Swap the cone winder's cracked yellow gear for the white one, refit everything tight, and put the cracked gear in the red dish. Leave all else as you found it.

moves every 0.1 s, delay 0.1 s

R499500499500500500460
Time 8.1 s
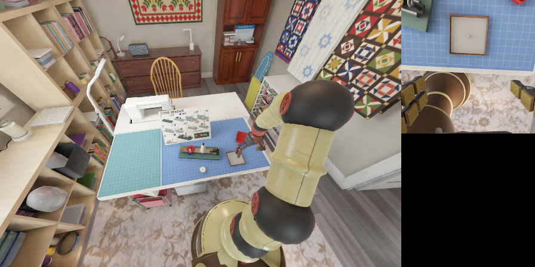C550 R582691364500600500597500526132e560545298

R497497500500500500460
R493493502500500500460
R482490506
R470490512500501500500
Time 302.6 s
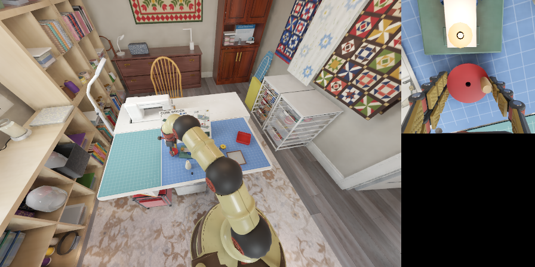C551 R450739400500600500493500400069e492600335

R501491500
R501486500
R504476499
R510463499
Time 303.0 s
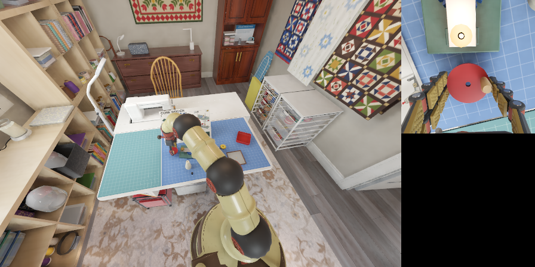C551 R450735400500600500493500400069e493598334

R521455499
R535457498
R547467498
R555478498
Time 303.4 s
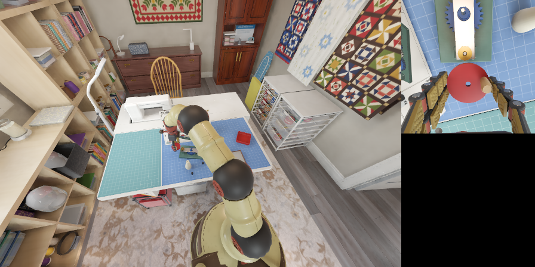C550 R460718400499600501493501400069e500584330

R557491498499499499500
R555502498
R545511497
R529516497
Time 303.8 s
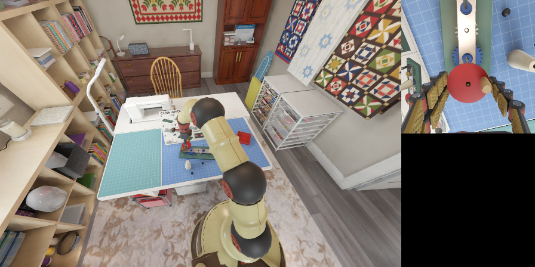C550 R481715399499600500494500400069e511576328

R514513499
R506508499
hold
hold
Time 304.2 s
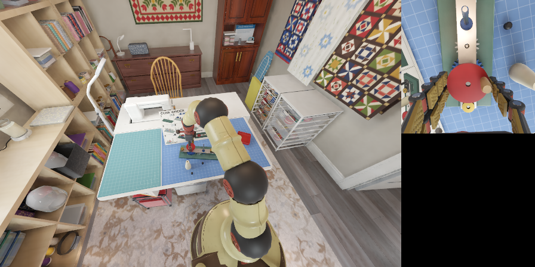C551 R487720399500600500494500400069e514577330

hold
R501501500500501500500
R501503501500502500500
R501504500
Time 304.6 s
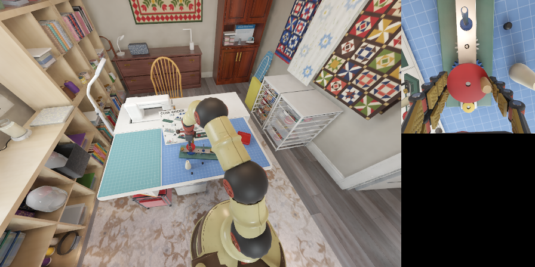C550 R487720399500600500493500400069e514577330

R502505500
R501505499
R501506499
R501506499
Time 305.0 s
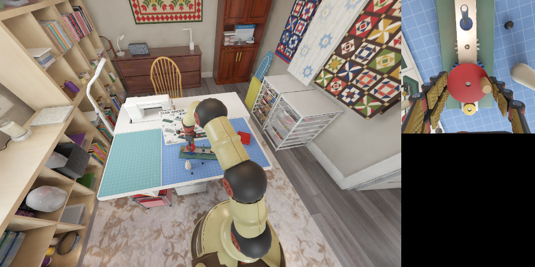C550 R487722399500600500492500400069e514578331

R501506499
R501505499
R501505499
R501505500
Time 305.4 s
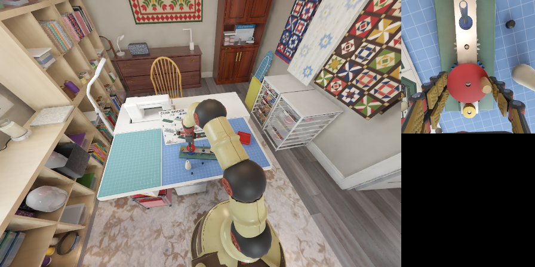C551 R487724399500600500492500400069e514580331

R501506500
R501506500
R501505499
R501505499
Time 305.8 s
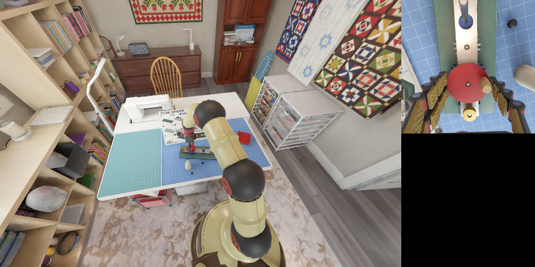C550 R487726399500600500492500400069e513581332

R501507499
R501508499
R501501500
hold
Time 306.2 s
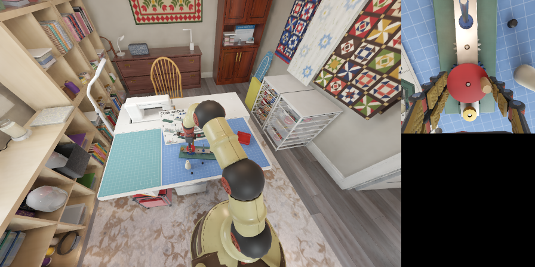C550 R486726400500600500492500400069e513582334

R501501499
hold
hold
hold
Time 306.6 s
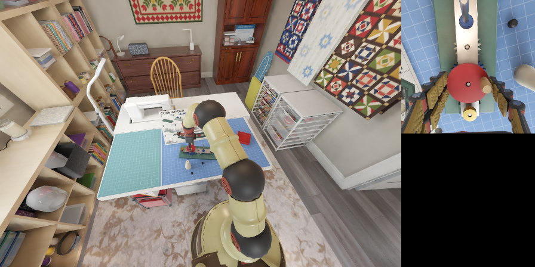C550 R486726399500600500492500400069e513581333

hold
R502501499501503501500
R502502499501506501500
R501502499500507500500
R501502499500507500500
R501502499500500500500
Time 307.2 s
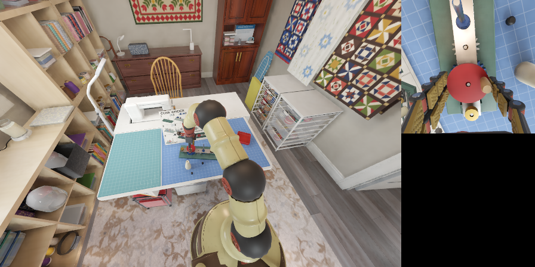C550 R487726399500600500486500401069e513581333

R501502499500492500500
R501502499500489500500
R501502499500491500500
R502502499500492500500
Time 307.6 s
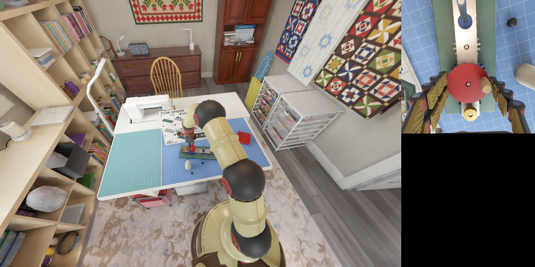C550 R486726399500600500492500400069e513581333

R502502499500493500500
R502502499500497500500
R501502499500503500500
R501502499500506500500
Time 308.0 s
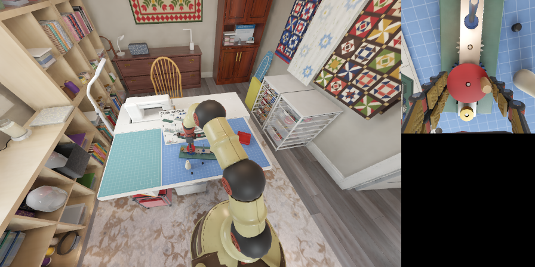C550 R487726399500600500501500400069e514581333

R501502499500507500500
R501502499500505500500
hold
hold
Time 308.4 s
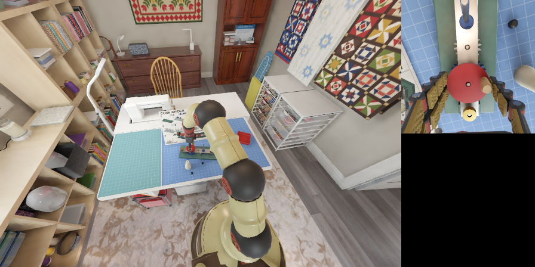C550 R487726399500600500493500400069e513581333

hold
R501504499
R501505499
R501506499
R501508499
